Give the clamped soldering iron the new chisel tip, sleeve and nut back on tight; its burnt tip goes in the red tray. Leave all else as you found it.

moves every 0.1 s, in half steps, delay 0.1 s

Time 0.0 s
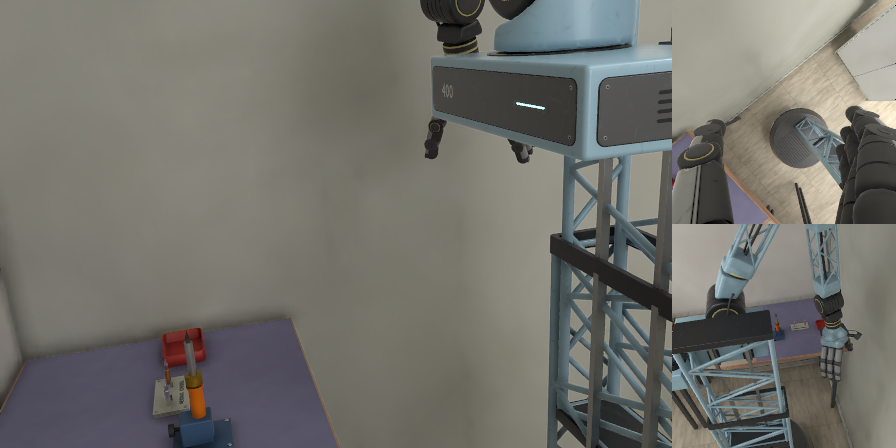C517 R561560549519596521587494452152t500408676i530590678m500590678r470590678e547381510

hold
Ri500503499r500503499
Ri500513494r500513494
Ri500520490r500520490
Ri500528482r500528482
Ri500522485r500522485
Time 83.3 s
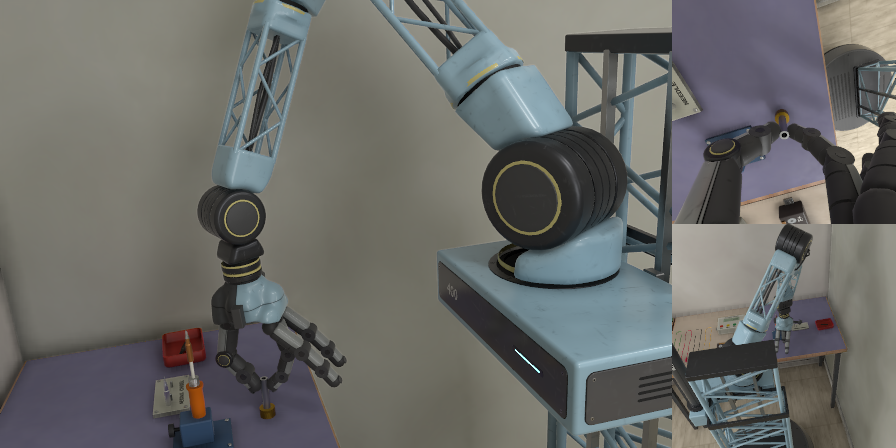C517 R460634479507600499599493488006t500484675i530619661m500513678r470619661e501462502

R497426498500486500500i500492506r500492506
R495406497500482500500i500492505r500492505
R495392497500478500500i500492505r500492505
R494390494498476499500i500492505r500492505
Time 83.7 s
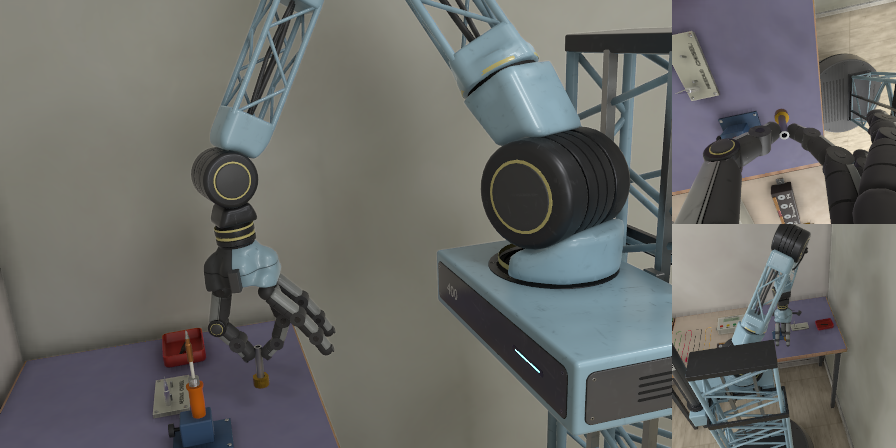C517 R459617479507600501600493499006t500484675i530609668m500513678r470609668e513454501

R494398494498478499500i500492505r500492505
R495408497498482499500i500492505r500492505e567468481
R490416494498482499500i500491504r500492504e557484501
R478420487498478499500e548506537
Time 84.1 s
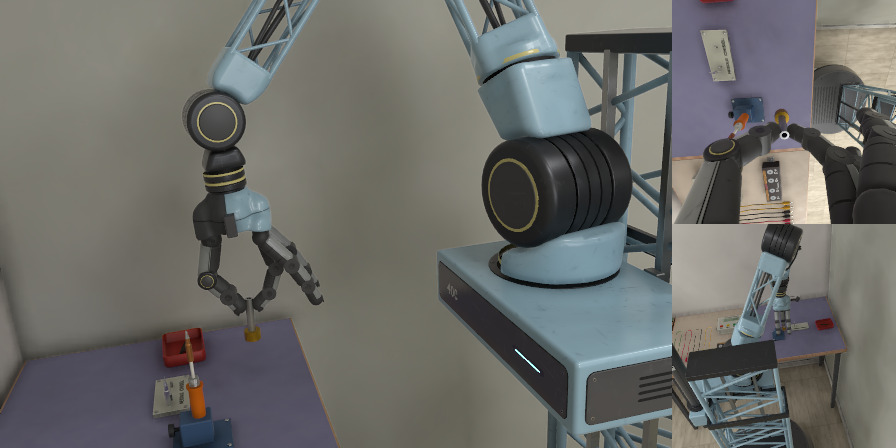C517 R458597478507600501599493514006t500484675i530600674m500513678r470600674e529445495

R467422481500476500500e531524565
R447442468500476500500e490536564
R425468454500476500500e445542549
R418498447498478499500i500500501r500498501e418556549
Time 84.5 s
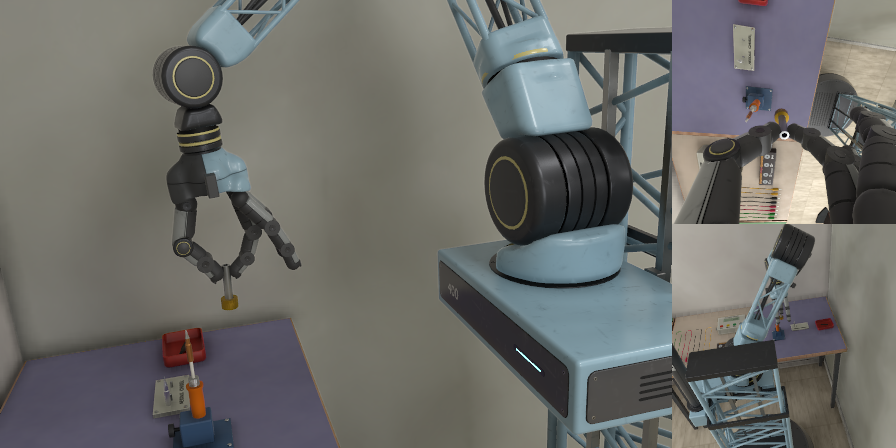C517 R450583473507600503595493530006t500484675i530595676m500513678r470596676e535447504

R425514454498482499500e413570560
R452522472499488502500e434566556
R476524486e460546539
R494518494e483524520
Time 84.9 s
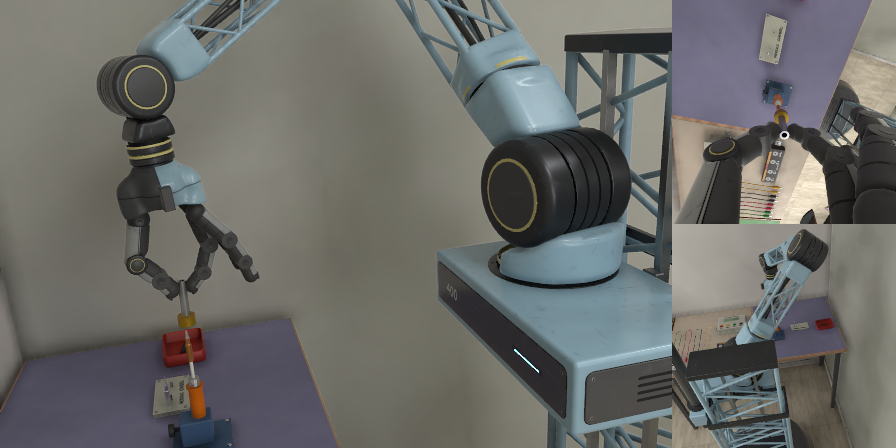C517 R436586465507600503591493541006t500484675i530595677m500513678r470594677e519460515

R501508498
hold
hold
hold
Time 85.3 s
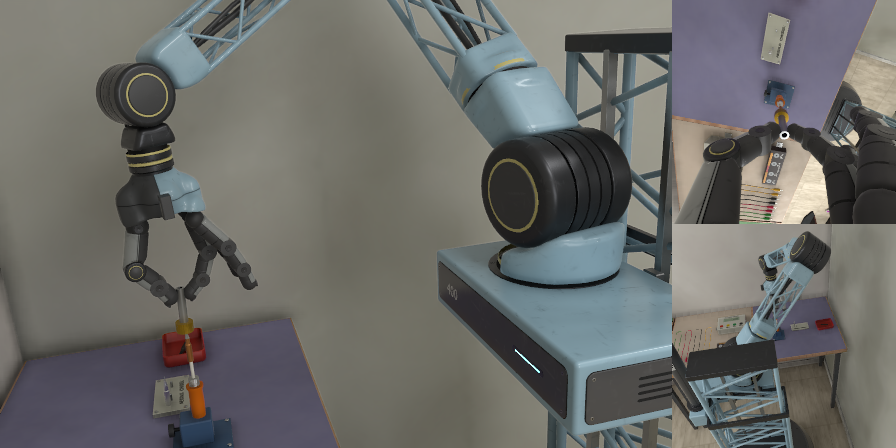C517 R436588464506600503591493541006t500484675i530595677m500513678r470594677e517463518

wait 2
R501500498
R501504498e495510509
R504510498e492518518
R503512499e491524523
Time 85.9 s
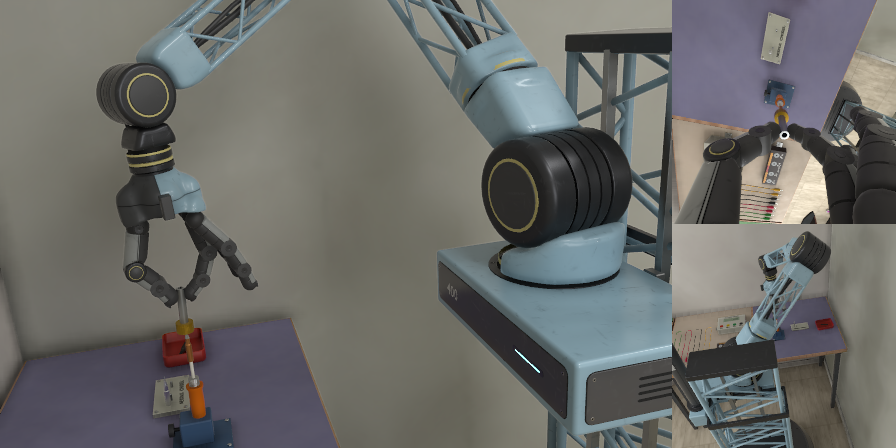C517 R436588464506600503591493541006t500484675i530595677m500513678r470594677e517464518

R500512500e492522521
R500510500e492518514
R500512500
R500512500
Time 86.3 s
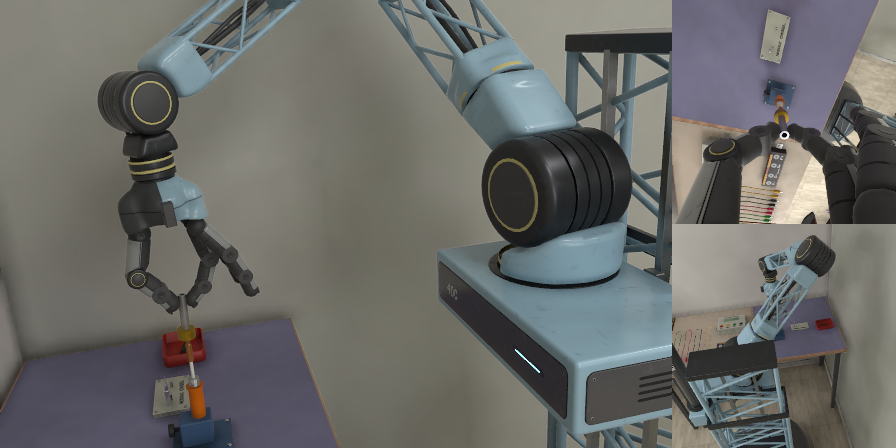C517 R437591464506600503591493541006t500484675i530595677m500513678r470594677e515468522

R498512499
R498510499
R500510500
R500512500
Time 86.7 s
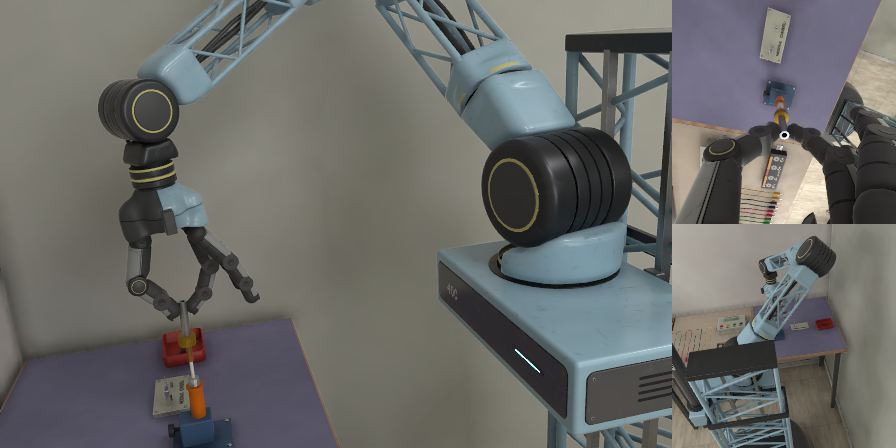C517 R437593464506600503591493541006t500484675i530595677m500513678r470594677e514469523

R500512500
R500512500
R501512498
R501512498
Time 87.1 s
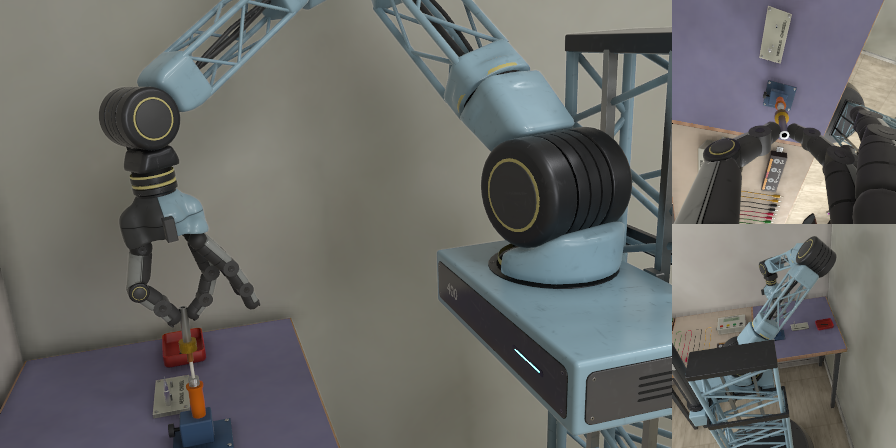C517 R436596464506600503591493541006t500484675i530595677m500513678r470594677e513470523

R498510499
R500510500
R500512500
R500512500
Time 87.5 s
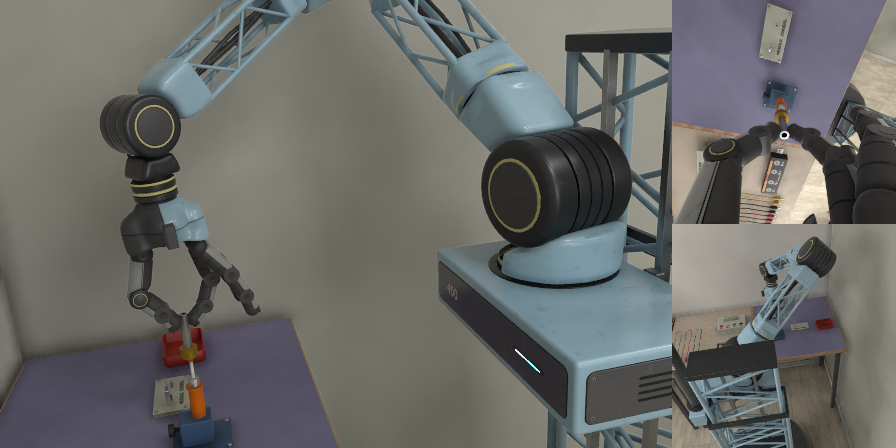C517 R436598464506600503591493541006t500484675i530595677m500513678r470594677e511471523

R500512500
R500510500
R500510500
R500512500
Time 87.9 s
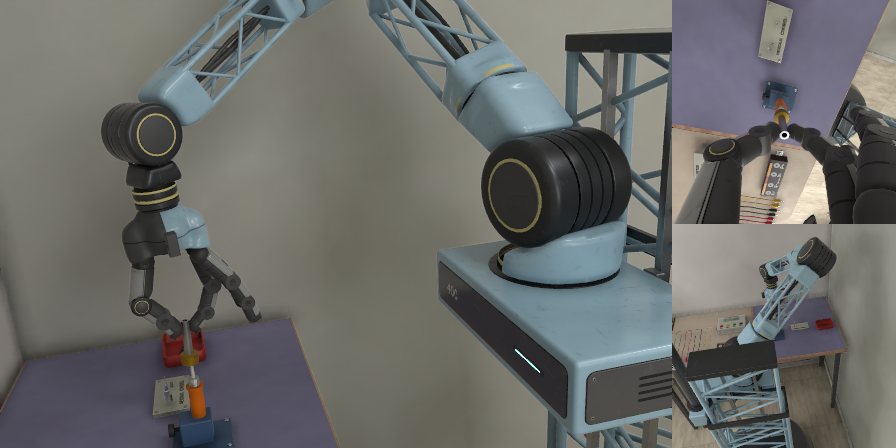C517 R436601464506600503591493541006t500484675i530595677m500513678r470594677e510472523

R500512500
R500512500
R500512500
R500512500
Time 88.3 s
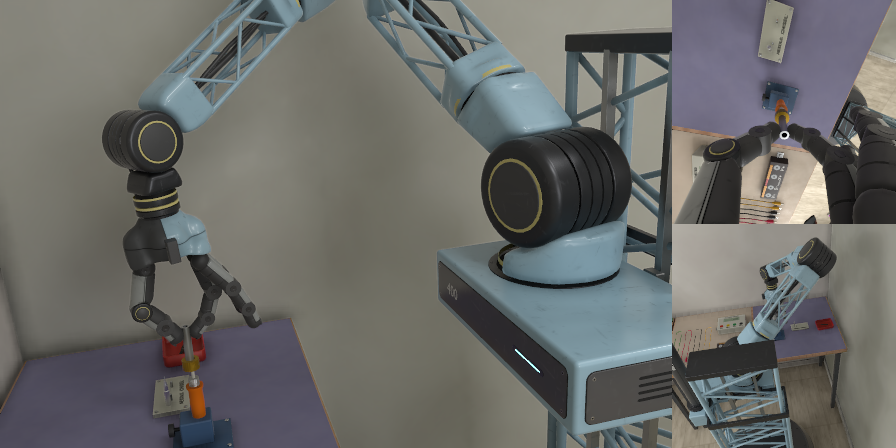C517 R436603464506600503591493541006t500484675i530595677m500513678r470594677e509473524

R500510500
R501510498
R501512498
R500512500
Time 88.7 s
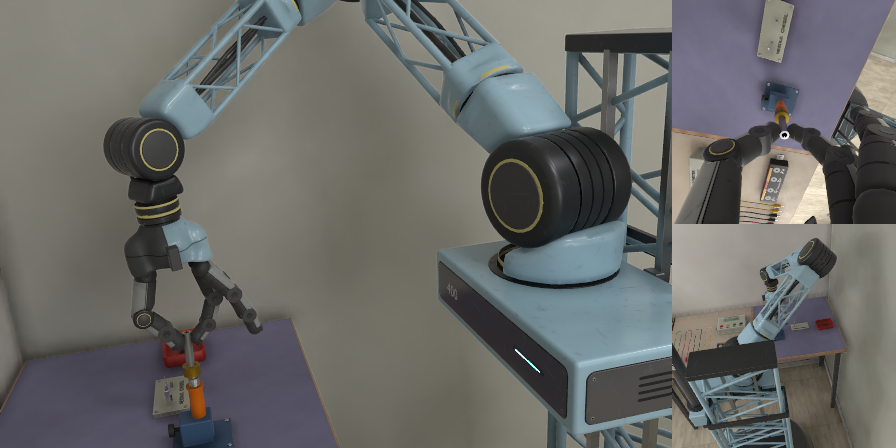C517 R437606464506600503591493541006t500484675i530595677m500513678r470594677e507474524

R499512502
R499510502
R500510500
R500512500
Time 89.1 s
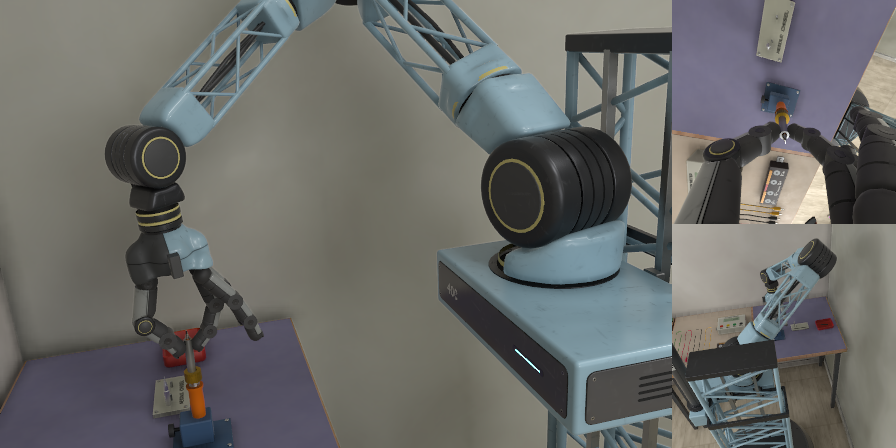C517 R436608464506600503591493541006t500484675i530595677m500513678r470594677e506475524

R500512500
R500498500
hold
hold
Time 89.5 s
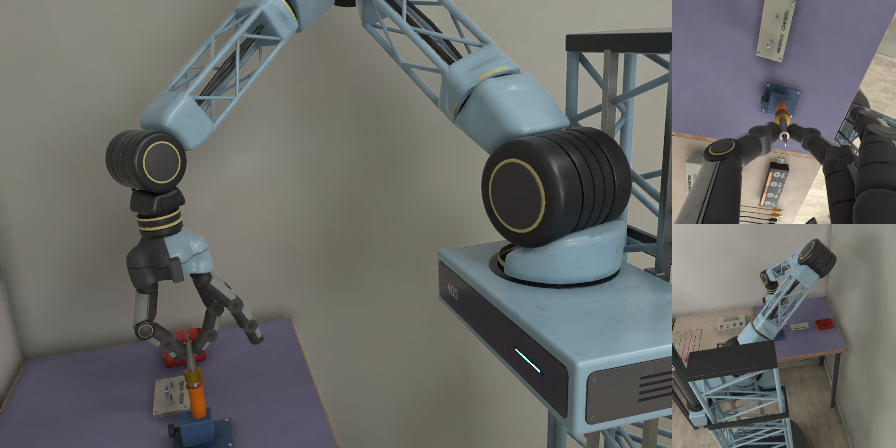C517 R436609464506600503591493541006t500484675i530595677m500513678r470594677e505475524

hold
R500500500
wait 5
Rt500506498m500490496
R500500500500502500500t500499500m500499500
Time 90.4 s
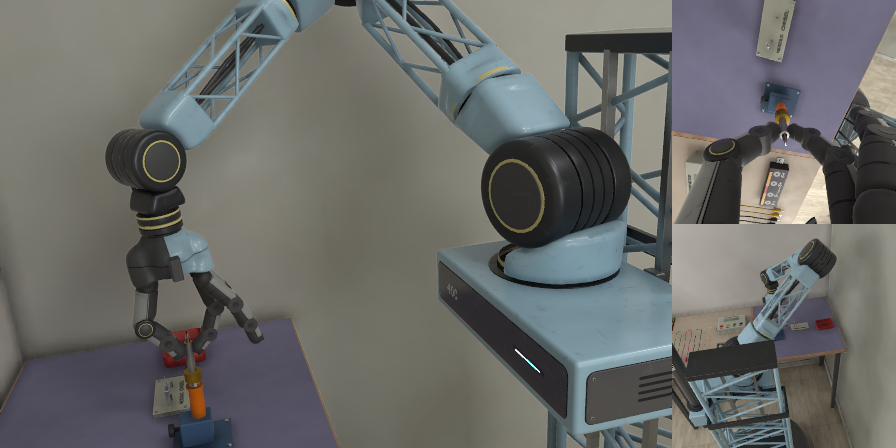C517 R437609464506600503591493541006t500484675i530595677m500513678r470594677e506475524

Rm500501500
hold
Rt500499500m500501500
R500502500
R500510500t500495500i500502499m500505500r500502499
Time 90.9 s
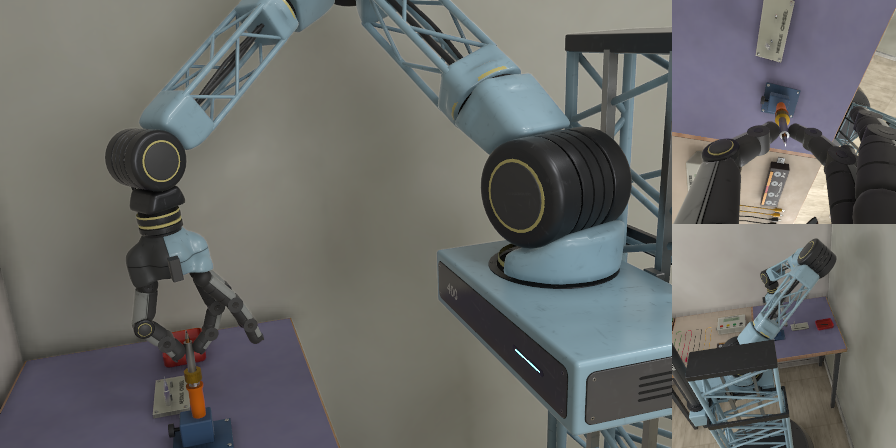C517 R436609464506600503591493540010t500482676i530595677m500516678r470594677e506475524

R500520500498498503500t500490500i500515491m500510500r500516491
R503536499496498507500t500488500i500521488m500512500r500523487
R503546499497500510500t500491500i500522485r500523485
R503542499498500508500i500516489r500515489
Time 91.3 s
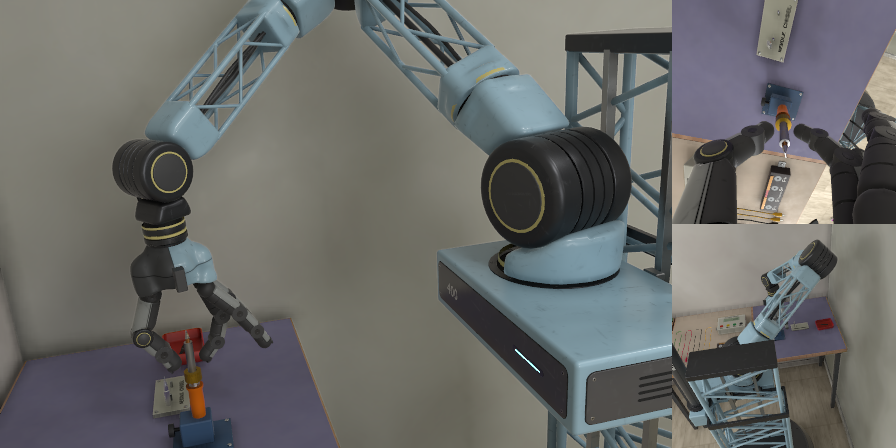C517 R437615464503600501591496541029t500473676i530612668m500525678r470612667e505477525

R500528500497500505500t500498500i500506495r500506495
R500512500i500509492r500503497
Ri500505496r500505496
R500500500i500505496r500505496
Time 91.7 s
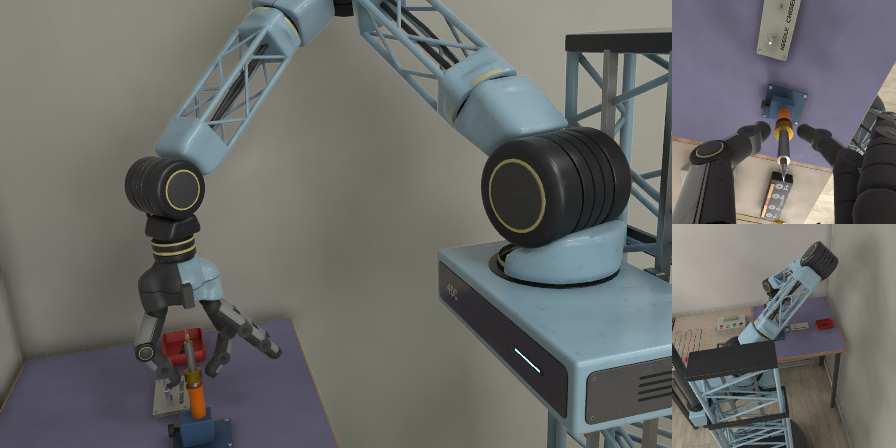C517 R437620464500600500591500541035t500470676i530621660m500528678r470620661e503479526

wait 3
Ri500502498r500502498
hold
hold
Rt500503500i500502498m500496500r500502498
Rt500505500m500494500
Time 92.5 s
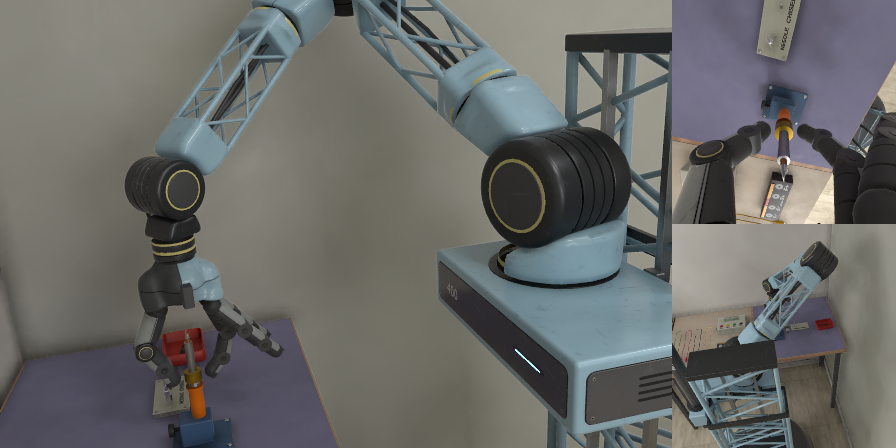C517 R437620464500600500591500541035t500470676i530622659m500528678r470623659e503479526

hold
Rt500505500m500494500
Rt500501500m500498499
R500500500500504500500t500507498i500501499m500488496r500501499
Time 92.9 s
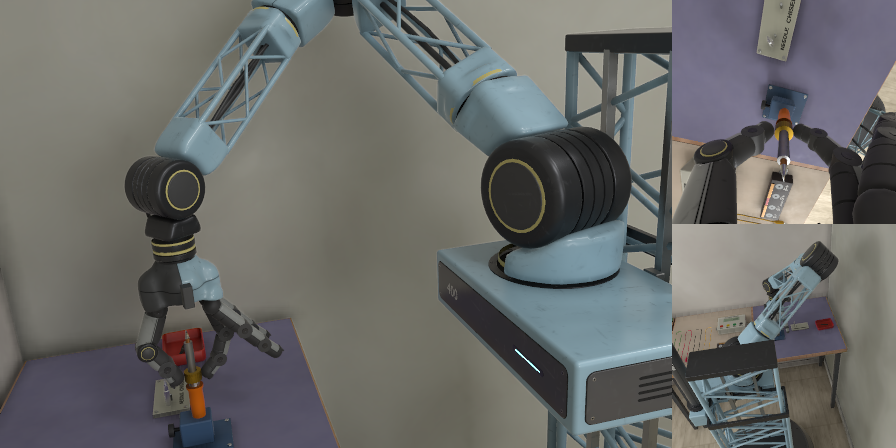C517 R437620464500600500591500541024t500475676i530622660m500522679r470622660e503479526

R500500500500518500500t500515495i500498502m500477490r500497502
R498500499500538500500t500519492i500493505m500470486r500493505e496488486
R498498499500562500500i500492507m500472487r500492506
R498498499500582500500t500515494i500492506m500474489r500495504
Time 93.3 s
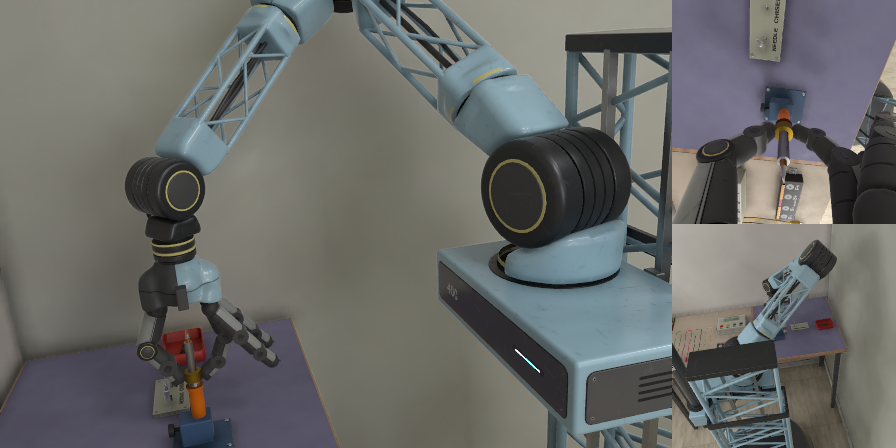C517 R437620464500600500597500523018t500478675i530616664m500519677r470613667e503478525

R500498500500592500500t500514495i500495503m500475490r500498501e497464459
R499498502500594500500i500496503
R499498502500594500500i500495503m500476490r500499500
R497498501500596500500t500513496i500495503m500477491r500495503
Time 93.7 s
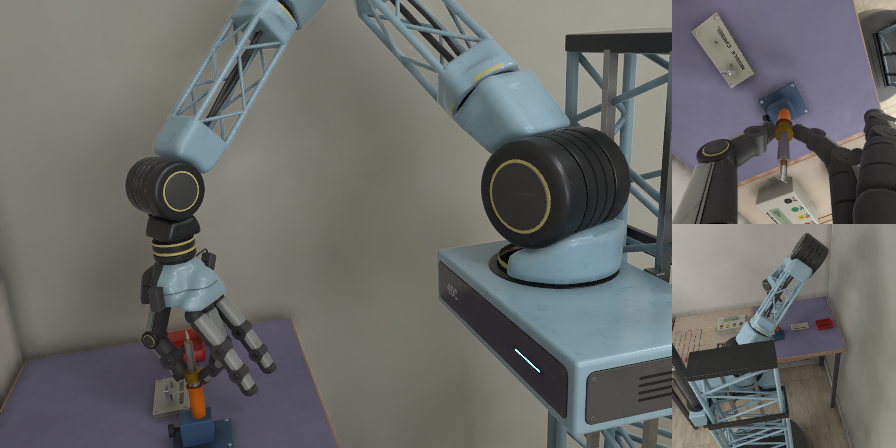C517 R437620464500600500591500459018t500478675i530609669m500520678r470608670e502471516

R499498502500596500500t500512496i500498501m500478491r500493504e496468451
R499498502500598500500t500511496i500497502r500493504
R499500502500600500500t500510496i500497502m500480492
R499500502500600500500t500508497m500482493r500496502e494470448
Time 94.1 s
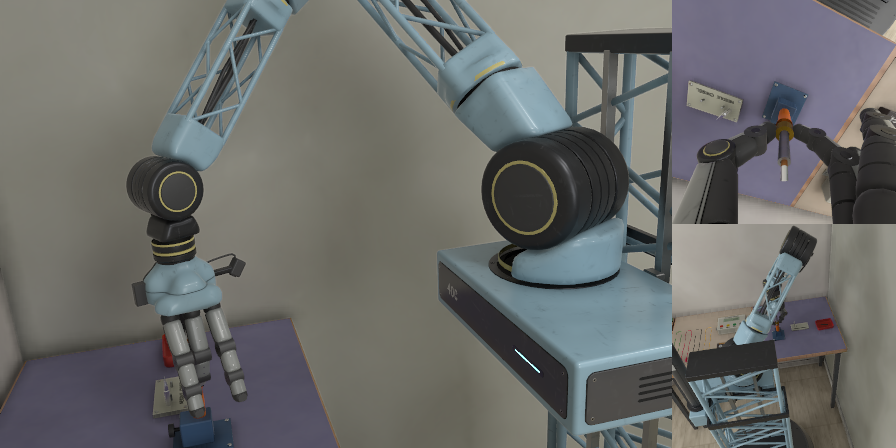C517 R437620464501600500544500410018t500478675i530605672m500520678r470602673e501464506

R499498502500600500500t500507497i500499500m500483494
R501500503500602500500m500484494r500497501
R501500503500604500500r500497501e495476446
R501498503500606500500t500507498i500497501
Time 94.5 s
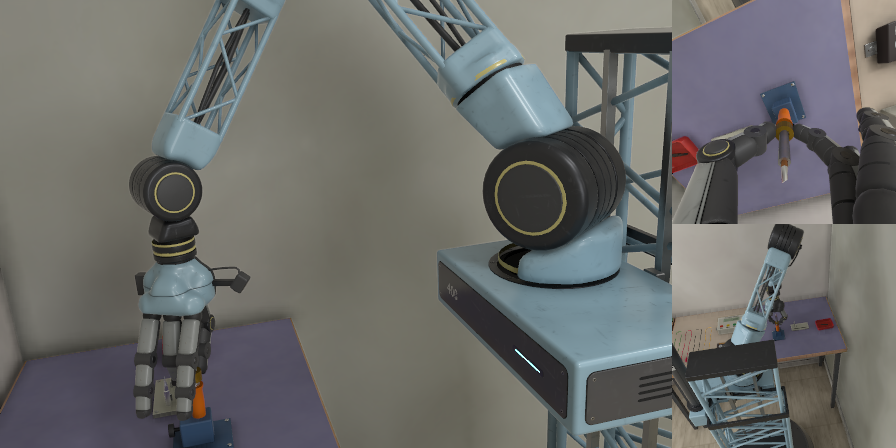C517 R437620464500600500472500404019t500478675i530602673m500520678r470598675e500458495

R501500503500606500500t500509497i500496502m500481493r500497501
R502500501501608498500i500495502
R502500501501608498500i500495502e493486449
R502500501500610500500t500508497m500482493
